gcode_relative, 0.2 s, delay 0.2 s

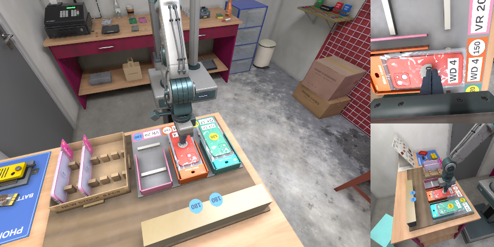R 497 -69 70, 2 0 -100, -100 -3 -2, 0. Base. Camera 899 -163 595, -67 18 -73, 26 96 -1

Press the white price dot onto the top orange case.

G91 G1 X0.1 Y-0.9 Z-0.9 A-0.1 B0.3 C0.0 S15.1
